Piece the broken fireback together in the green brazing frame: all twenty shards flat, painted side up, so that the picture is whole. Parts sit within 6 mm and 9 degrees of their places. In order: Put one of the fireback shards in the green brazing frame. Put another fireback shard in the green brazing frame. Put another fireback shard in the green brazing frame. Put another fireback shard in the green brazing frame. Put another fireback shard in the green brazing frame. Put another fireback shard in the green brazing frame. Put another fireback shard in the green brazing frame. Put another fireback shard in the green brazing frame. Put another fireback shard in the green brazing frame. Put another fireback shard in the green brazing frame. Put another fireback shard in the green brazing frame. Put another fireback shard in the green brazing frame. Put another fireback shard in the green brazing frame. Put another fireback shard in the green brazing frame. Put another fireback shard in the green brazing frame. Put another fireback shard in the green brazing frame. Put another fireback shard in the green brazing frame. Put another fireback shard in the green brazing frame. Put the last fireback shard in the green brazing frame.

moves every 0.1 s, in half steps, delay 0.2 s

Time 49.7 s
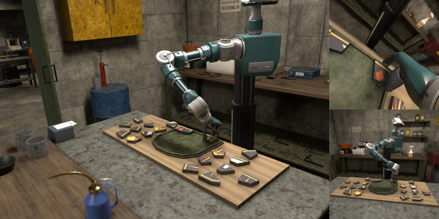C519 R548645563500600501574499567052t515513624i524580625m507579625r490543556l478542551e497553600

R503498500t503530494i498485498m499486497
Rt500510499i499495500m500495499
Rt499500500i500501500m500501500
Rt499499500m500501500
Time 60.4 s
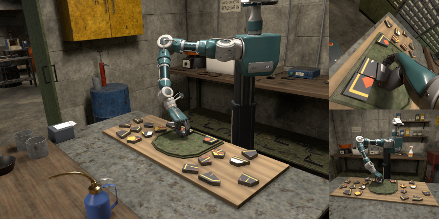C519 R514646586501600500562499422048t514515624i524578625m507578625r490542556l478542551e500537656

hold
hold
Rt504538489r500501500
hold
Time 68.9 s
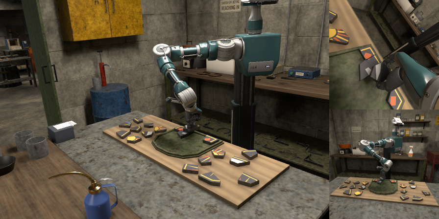C519 R526637583501600501534499594058t515510625i524584625m507583625r490543556l478542551e494547616

R524510468500460500500
R516510484500474500500
R507508495500486500500e508502477
R503502500498494501500
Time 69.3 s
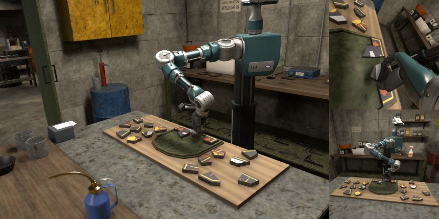C519 R533639571501600501493499600058t515510625i524584625m507583625r490543555l478542551e497554600

hold
hold
hold
hold
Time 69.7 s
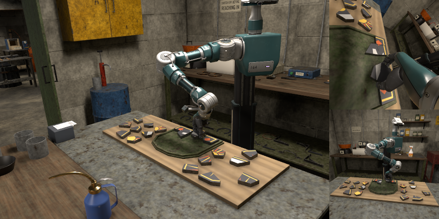C519 R534641570501600501484499599058t515510625i524584625m507583625r490543556l478542551e498554598

hold
R502496503
R502496506
hold
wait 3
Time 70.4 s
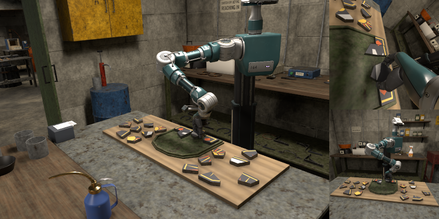C519 R534641570501600501484499599058t515510625i524584625m507583625r490543556l478542551e497554598

R503498500501500502500
R504502499501502502500
R504506502
R504506502
R502506503
R503506500
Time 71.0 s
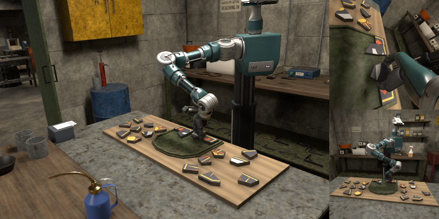C519 R534642570500600502485499599058t515510625i524584625m507583625r490543556l478542551e498554597

R504508502
R504508502
R504508502
R504506502
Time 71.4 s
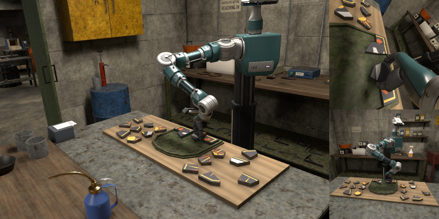C519 R535644570500600501485499599058t515510625i524584625m507583625r490543556l478542551e498555596

R504504502
R504504502
hold
hold
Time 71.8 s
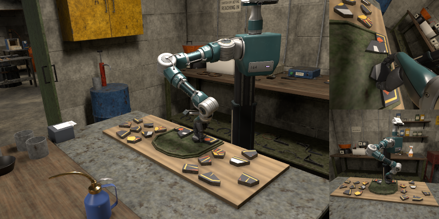C519 R535647570500600501485499599058t515510625i524584625m507583625r490543556l478542551e499556595

hold
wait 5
R501498502t502526496i499487499m499487498
Rt500506500i500497500m500497500
Rt500499500i500501500m500501500
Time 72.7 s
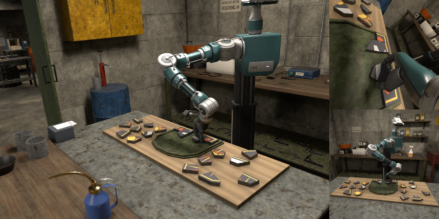C519 R535647570500600501485499599058t515510625i524584625m507583625r490543556l478542551e499556595

Rt500499500i500501500m500501500
Rt500499500i500502500m500502500
Rt500498500i500502500m500502500
Rt500492500i500507500m500506500r500499502l500499501
Rt500489500i500511500m500511500r500496504l501497503
Rt500488499i500511500m500513499r500499505l500498504
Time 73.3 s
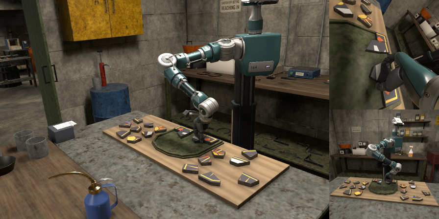C519 R535647570500600501485499599065t515507625i524587626m507586626r490543556l478542551e499556595

Rt500493500i500507500m500508500r500499503l501499506
Rt500498500i500502500r500500506l501500505
hold
R502496503i500499500r500500504l500500502
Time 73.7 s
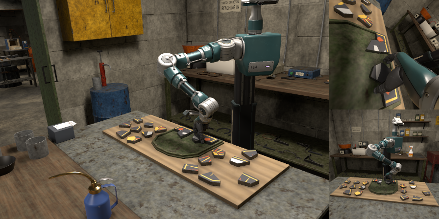C519 R535647570500600501485499599091t515494624i524600626m507599625r490541561l478540556e499556595

R502492503r500500502
R503480498l500499501
R511458485500504500500
R525446463500512500500
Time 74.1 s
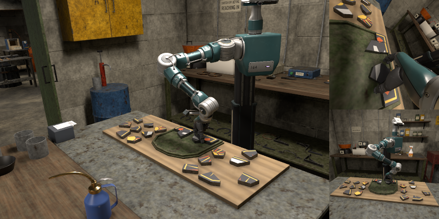C519 R535646570500600501485499599089t515495625i524599626m507599626r490540565l478540559e499556595

R547456428500530500500
R563474396500544500500
R572490380500552500500
R574496379498554501500e552518414
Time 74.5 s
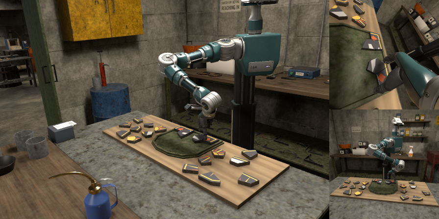C519 R541638560500600501498499600089t515495625i524599626m507599626r490540566l479539559e500555592

R573498382498554501500e555514419
R571498383498554501500
R570504384497552500500
R566508392497550500500
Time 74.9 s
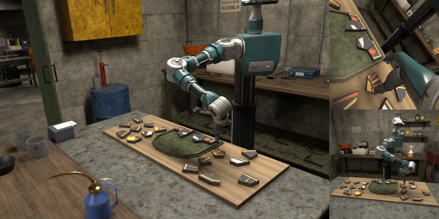C519 R555637535499600502534498594089t515495625i524599626m507599626r490540566l479539559e510559574

R556516409497542500500
R541522434498534501500
R524528461498524501500
R510524483498514501500e519510489
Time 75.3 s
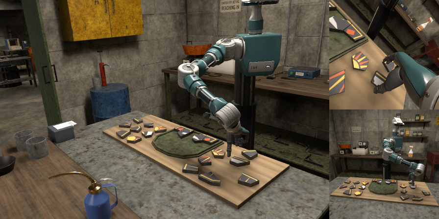C519 R567639514500600502562499578089t515495625i524599626m507599626r490540566l479539559e523564562

R503514498e508502494
hold
hold
hold
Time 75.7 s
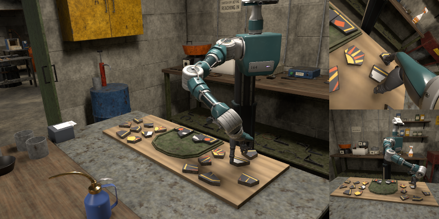C519 R569643510499600502569499573089t515495625i524599626m507599626r490540566l479539559e528566558

R501510502497502500500t500503500i500497500m500497500
R500522500t500509500i500491500m500492500
R501530502t500511500i500489500m500489500
R504528502t500510500i500490500m500489500
R504518502t500510500i500490500m500488500
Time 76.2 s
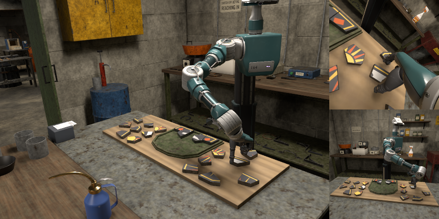C519 R569644510500600501569500572085t515497625i524597626m507598626r490540566l479539559e528567559

Rt500510500i500489500m500488500
Rt500509500i500489500m500488500
Rt500509500i500488500m500487500
Rt500509500i500494500m500499500
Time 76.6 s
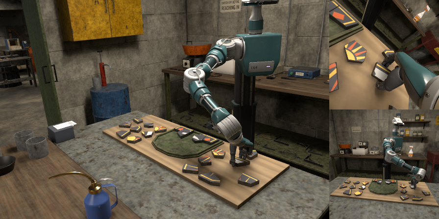C519 R569649510500600501569500572054t515512625i524581626m507581626r490540566l479539559e529570558

Rt500505499i499497499m499497498
Rt501521496i499491498m499491496r500500498l500501498
Rt503533491i498484496m499483494r500500497l501500497
Rt503536489i498482495m500482494l501501497
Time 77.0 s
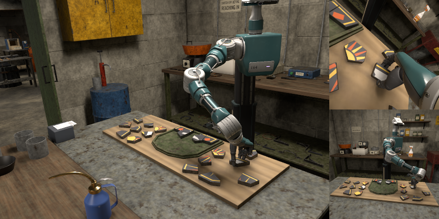C519 R569649510500600501569500572045t515515625i524575626m507576626r490540566l479539559e529570558

R502498503t503537488i498479494m499479493r500500497l501501497
Ri498479495r500500497
R502494503t503537488l500500498
R501488502r500500497l500500498
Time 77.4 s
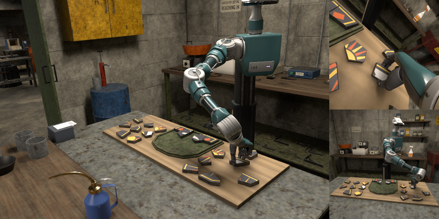C519 R569649510500600501569500572042t515517625i524574625m506574625r490540562l479540556e529570558

R501472504
R498450511r500501497l500501498
R487438534499502498500
R468442565e429464553
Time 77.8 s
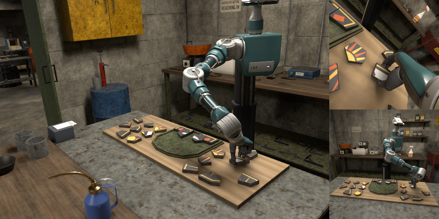C519 R569646510500600501569500572042t515517625i523574626m506574625r490540559l479540553e528569559

R453462592500504500500m500481494r499501499l500501499e419466572
R449480605500504500500e423472582
R449492608500506500500
R449498608r500501499l500500499
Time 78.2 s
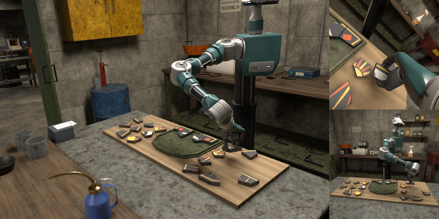C519 R562637524500600500571500571042t515517625i523574626m506574625r490541557l478541552e515562569

R448498606503504500500
R448498606503504500500
R448498606502506499500
R449498608
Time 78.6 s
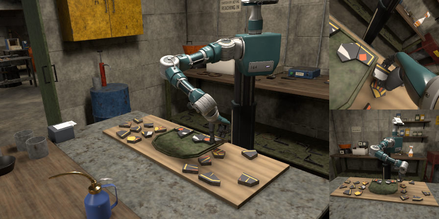C519 R551637545500600500573500569042t515517625i523574626m506574626r490542556l478542551e502558587

R449498608502504499500
R449500608503504500500
R451502601501506502500
R456508593
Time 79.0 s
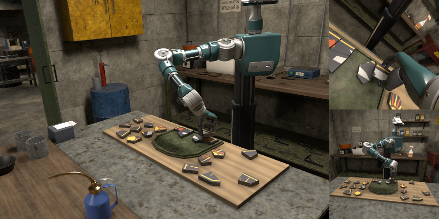C519 R541637566501600500575499566042t515517625i523574626m506574626r490542556l478542551e495551607

R467512570500502500500
R480516544502502499500
R492510520
R499504508
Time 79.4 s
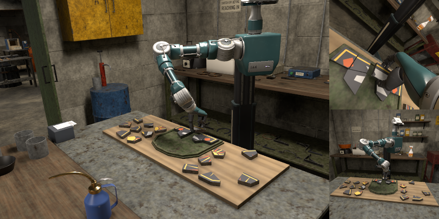C519 R533639583501600500577499564042t515517625i523574626m506574626r490542556l478542551e493544622

hold
R501498502
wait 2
R503500500500500503500
R504504499500498503500
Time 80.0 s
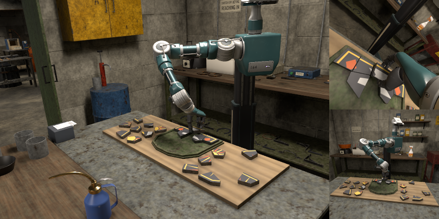C519 R532641584501600501577498564042t515517625i523574626m506574626r490542556l478542551e493543623

R506506501
R504508502
R501508502
R501508502
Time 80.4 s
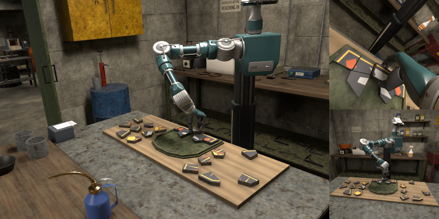C519 R532642584500600501577499564042t515517625i523574626m506574626r490542556l478542551e493544622

R501508502
R501508502
R503506500
R503506500
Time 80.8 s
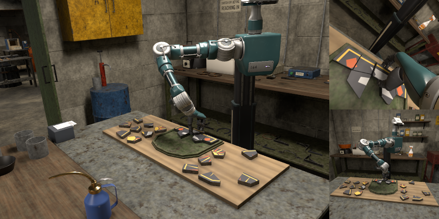C519 R532644584500600501577499564042t515517625i523574626m506574626r490542556l478542551e493544621

hold
hold
hold
hold
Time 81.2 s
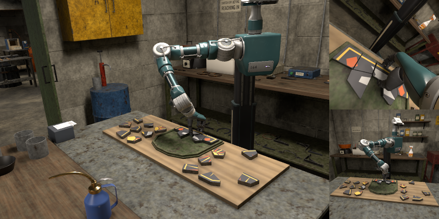C519 R532646584500600501577499564042t515517625i523574626m506574626r490542556l478542551e493545620

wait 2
Rt502538488r500501500
hold
Rt501529492i499484496m500485495
Rt500510499i500495499m500495499
Rt500499500i500501500m500501500r500499500
Rt500499500
Rt500499500i500502500m500502500
Rt500499500i500502500m500502500
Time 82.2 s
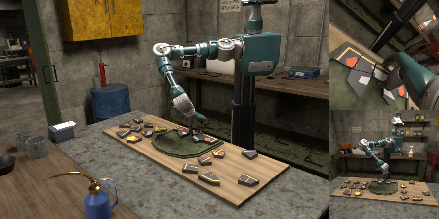C519 R532646584500600501577499564044t515515625i524574626m506574626r490543556l478542551e493545620

R502500503t500495500i500506500m500505500r500500501l500499501
Rt500492500i500510500m500510500r500499502
Rt500489500i500514500m500514500r500498506l500499504
Rt500487499i500516499m500518499r500499504
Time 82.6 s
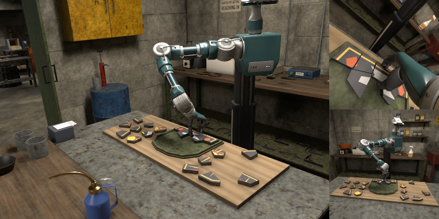C519 R532645584500600501577499564050t515513625i524578626m506578626r490542556l478541551e493545620

Rt500485499i500517499m500518499r500499503l501499506
Rt500487499i500510500m500513500r500500502
Rm500507500l501499504
Ri500503500r500500502
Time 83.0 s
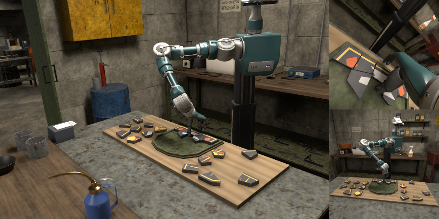C519 R532645584500600501577499564085t515498624i524597625m506598625r490540561l478540555e493545621

Rr500500502
Rr500500502
R503498500r500500502
R503492500
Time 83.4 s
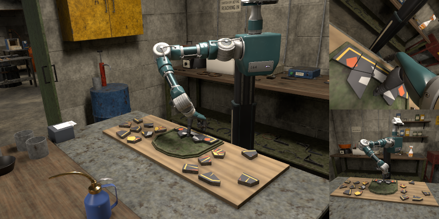C519 R532645584500600501577499564096t515489624i524604625m506604625r490540564l479539559e493545621

R504484499
R515466487500502500500
R531454471500506500500
R552460449500512500500
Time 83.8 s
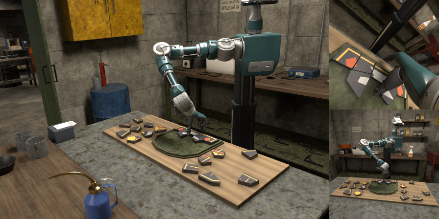C519 R533644584500600501577499564096t515489624i524603625m506604625r490540566l479539559e493545621

R569476434500516500500
R578490423500520500500
R578496420500520500500
R578498420497522500500
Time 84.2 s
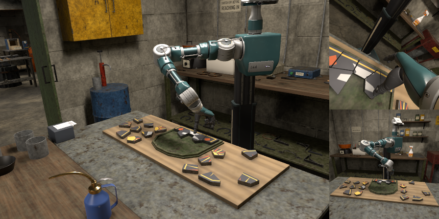C519 R541637575500600501581499559096t515489624i524603625m506604625r490540566l479539559e494547617

R580498423497522500500
R580498423499522498500
R580498423500520500500
R579498422500520500500e529526428
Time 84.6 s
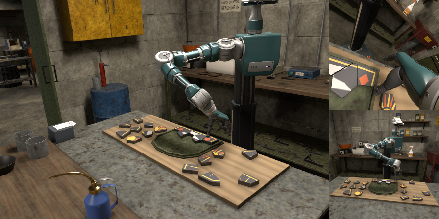C519 R556637559500600501589500546096t515489624i524603625m506604625r490540566l479539559e496554603

R578498423497520500500e536522426
R578502423497520500500
R575506427497520500500
R569514434500520500500
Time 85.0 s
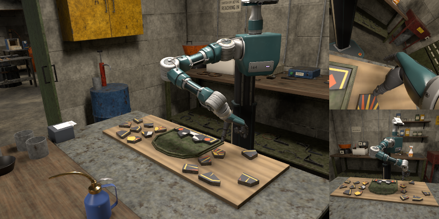C519 R572637542500600501594500534096t515489624i524603625m506604625r490540566l479539559e502560588

R559522446500516500500
R539526465499512498500
R520522483497508500500
R506512498
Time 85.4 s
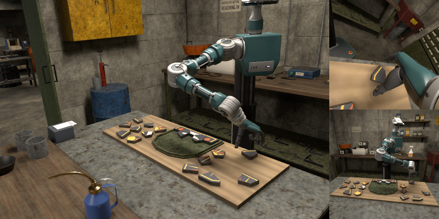C519 R586640527500600502598500520096t515489624i524603625m506604625r490540566l479539559e511566575

R502504503
hold
hold
hold
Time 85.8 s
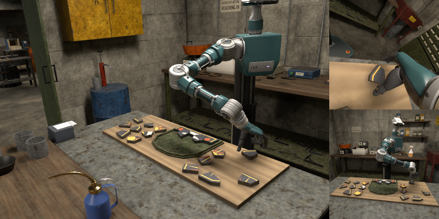C519 R588643526500600501598500518096t515489624i524603625m506604625r490540566l479539559e513567574

R503512500t500508501i500496500m500495500
R502524499t500513501i500490500m500489500
R503534500t500513501m500488500
R501530502t500510500i500495499m500488500
R502520503501500502500t500510500i500494499m500488500
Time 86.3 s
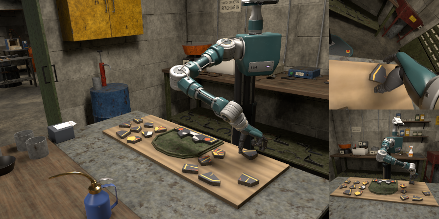C519 R588645526500600501598500518087t515497625i524597627m506599625r490540566l479539559e513569574

Rt500511500i500489500m500488500
Rt500510500m500488500
R501498502t500509500i500489500m500488500
Rt500497500i500501500m500495500
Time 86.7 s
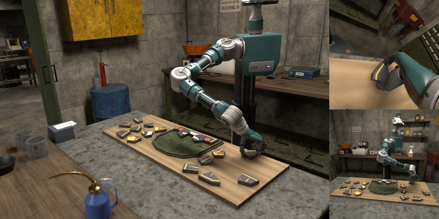C519 R588650526500600501598500518061t515510625i524587626m506584625r490540566l479539559e515571573

Rt501511498i500495499m500495498r500500499l500500499
Rt502527495i499489499m500490497r500500497l500500498
Rt503538490i499483497m499484494l501500497
Rt503536491i499483498r500500497
Rt503538490i498479497m499480494r500500497l501501497
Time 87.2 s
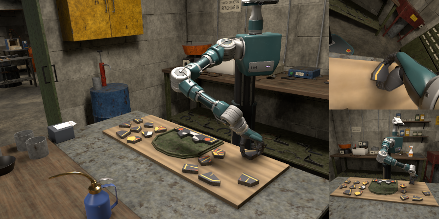C519 R588650526500600501598500518052t515513624i524582625m507579625r490540564l479539558e515571573

hold
Rr500500497l500500498
R501496502t503538489r500500497l500500498
R501492502
